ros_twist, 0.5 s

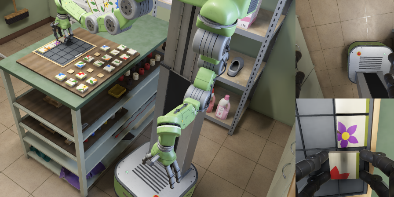R 88 -797 44, 2 -11 -99, 19 -98 11, 46, tips 18 -32 146, 18 31 146, -18 31 146, -18 -31 146. L 370 271 50, 0 0 -100, 0 -100 0, 126, tips 18 74 147, 18 -74 147, -18 -74 147, -18 74 147. Base. Camera 967 660 1034, -58 -48 -66, -69 72 8

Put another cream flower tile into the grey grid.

right_twist: {linear: {x: 0.007, y: -0.029, z: 0.001}, angular: {x: -0.06, y: -0.01, z: 0.00}}
right_gripper: {position: 0.050}
right_thumb: {thumb_x: 0.000, thumb_y: 0.000, thumb_z: 0.000}
right_index: {index_x: 0.000, index_y: 0.002, index_z: 0.000}
right_middle: {middle_x: 0.000, middle_y: 0.004, middle_z: 0.000}
right_ring: {ring_x: 0.000, ring_y: -0.002, ring_z: 0.000}
left_twist: {linear: {x: 0.000, y: 0.000, z: 0.000}, angular: {x: 0.00, y: 0.00, z: 0.00}}
left_gripper: {position: 0.126}
left_thumb: {thumb_x: 0.000, thumb_y: 0.000, thumb_z: 0.000}
left_index: {index_x: 0.000, index_y: 0.000, index_z: 0.000}
left_middle: {middle_x: 0.000, middle_y: 0.000, middle_z: 0.000}
left_ring: {ring_x: 0.000, ring_y: 0.000, ring_z: 0.000}
cmd_vel: {linear: {x: 0.000, y: 0.000}, angular: {z: 0.000}}
